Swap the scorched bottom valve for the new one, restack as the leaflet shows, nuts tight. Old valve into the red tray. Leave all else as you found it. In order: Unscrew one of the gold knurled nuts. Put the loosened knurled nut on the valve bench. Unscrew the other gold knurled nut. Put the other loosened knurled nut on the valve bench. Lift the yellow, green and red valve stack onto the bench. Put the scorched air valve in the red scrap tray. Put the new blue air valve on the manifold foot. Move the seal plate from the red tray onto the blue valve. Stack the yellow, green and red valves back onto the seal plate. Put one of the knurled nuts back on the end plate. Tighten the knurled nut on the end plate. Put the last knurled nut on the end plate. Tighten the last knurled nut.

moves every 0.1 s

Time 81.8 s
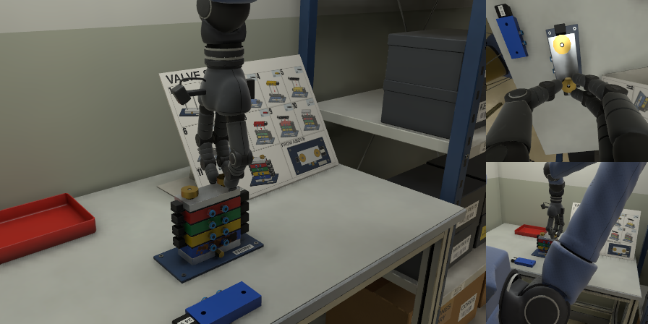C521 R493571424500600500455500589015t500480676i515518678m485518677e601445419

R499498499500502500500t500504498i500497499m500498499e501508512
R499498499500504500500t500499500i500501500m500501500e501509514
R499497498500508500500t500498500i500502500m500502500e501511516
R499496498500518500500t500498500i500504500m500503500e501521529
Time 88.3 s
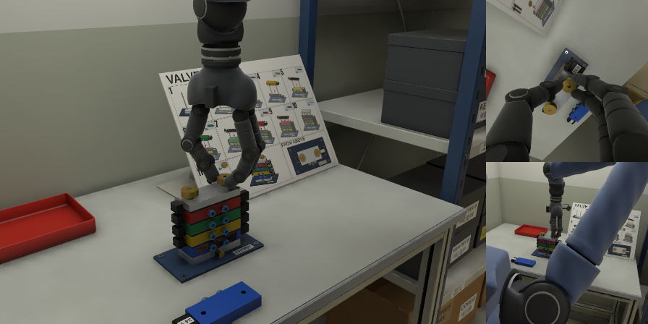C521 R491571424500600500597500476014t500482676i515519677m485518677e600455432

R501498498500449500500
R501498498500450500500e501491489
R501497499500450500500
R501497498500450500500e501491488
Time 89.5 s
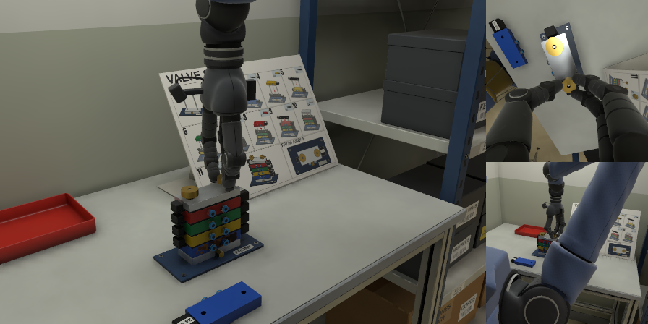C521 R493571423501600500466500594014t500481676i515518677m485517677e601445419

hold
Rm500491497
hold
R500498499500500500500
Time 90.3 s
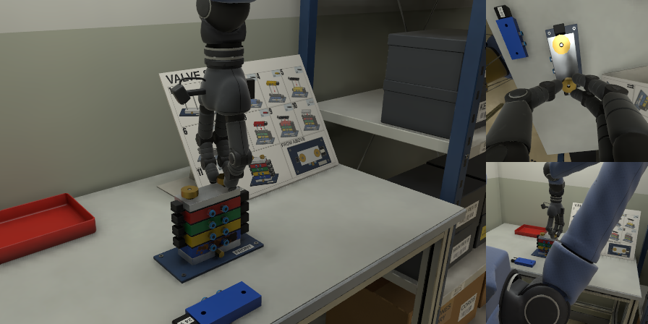C521 R493571424500600500457500590015t500481676i515518677m485517677e601447422

R499497499500504500500t500498500i500501500m500501500e501509513
R499497499500508500500t500498500i500503500m500503500e500511515
R499497498501517500500t500497500i500504500m500504500e500521528
R499496498501529500500i500504500m500504500e499530538
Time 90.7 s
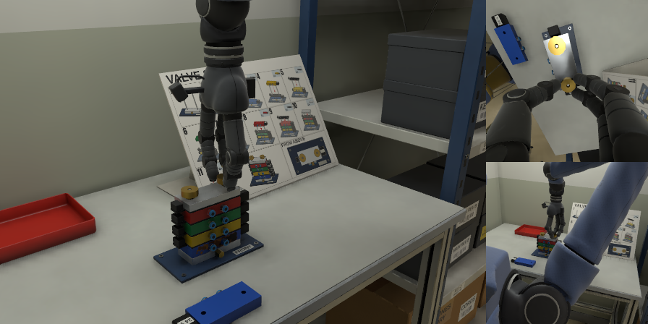C521 R493570424500600500470500595021t500477677i515521678m485521678e602453429

R499498499500540500500e498526531
R499499499499546500500t500499500m500502500
R499499498500549500500t500499500
R499498498500550499500t500498500i500501500m500501500e496509509
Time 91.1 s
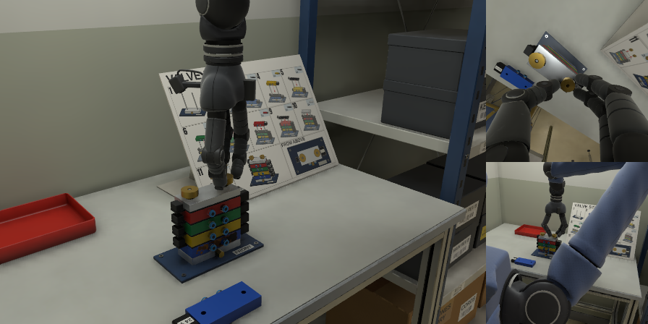C521 R492570424500600500534500594026t500476677i515524678m485523678e601461439

R499499499500550499500m500501500
R499499499500549500500m500501500e498508509
R499499500500550500500
R500499500500550500500i500501500m500501500e499506506
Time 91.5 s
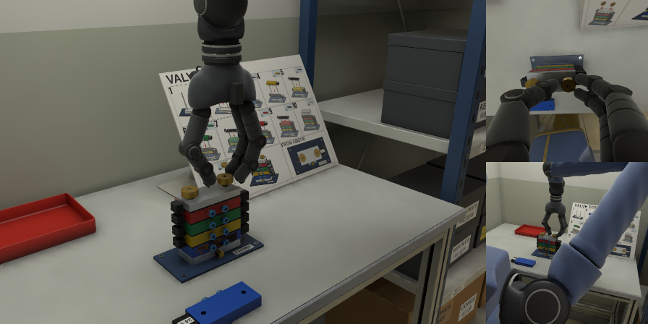C521 R492570424500600500589500546028t500474677i515524678m485524678e600464442

R500499500500548500500e500502502
R500498499500546500500
R500498499500547500500e499507507
R500499500500549500500
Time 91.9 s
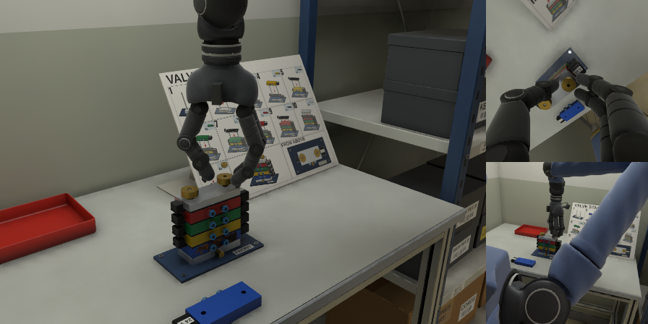C521 R492570424500600500597500477029t500474677i515525678m485525678e600466444

R500499500500550500500e499509508
R501499500500550500500
R501498499500549500500e499508507
R501499499500548500500
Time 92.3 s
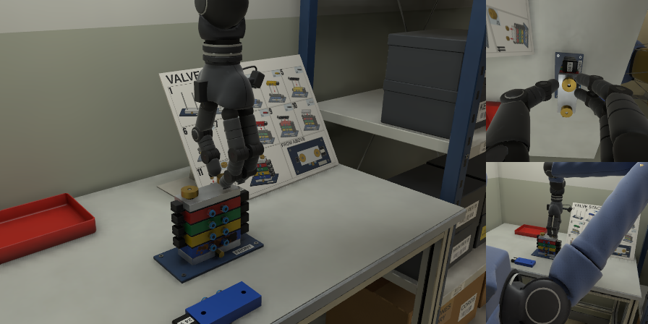C521 R492570425500600500556500417029t500474677i515525678m485525678e600469447

R501499499500548500500e499508507
R502499499500548500500
R502499498500547500500e500508506
R501499498499547500500
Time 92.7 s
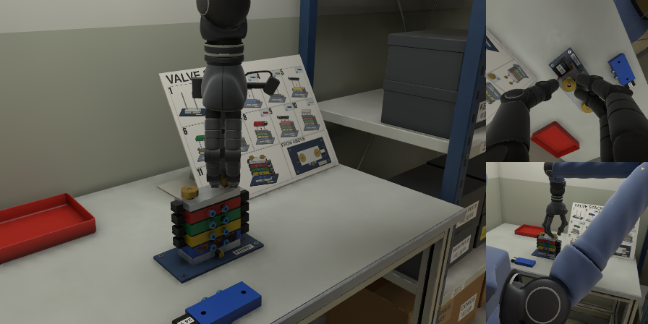C521 R493570425500600500489500401029t500474677i515525678m485525678e599472449

R501498498499547500500e499507506
R501499499500546499500e501497498
R501499498500546500500e502492494
R501498497500547500500
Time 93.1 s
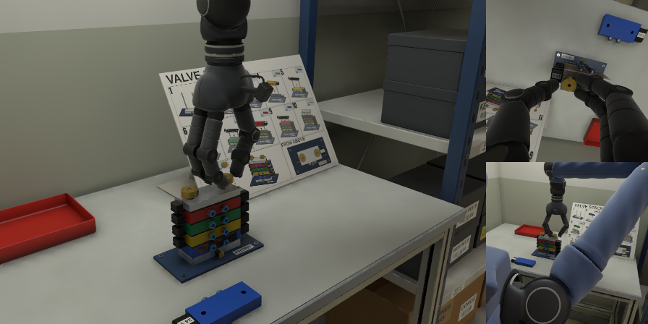C521 R493570425500600500428500431029t500474677i515525678m485525678e600471449

R501498497500547500500e500505504
R501500498500548500500
R500499498500545500500e500505504
R500500498500534500500e501497498
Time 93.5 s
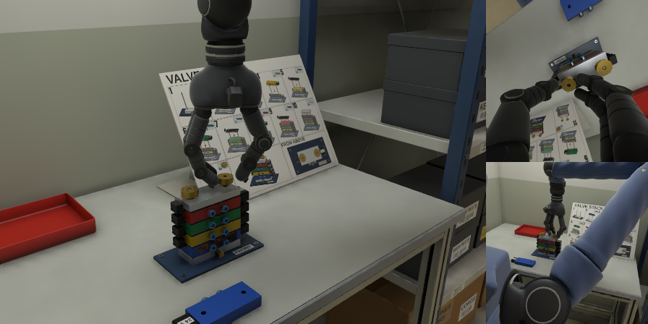C521 R493570425500600500400500493029t500474677i515525678m485525678e599473450

R500501497500522500500e503492494
R500501497500511500500
hold
hold
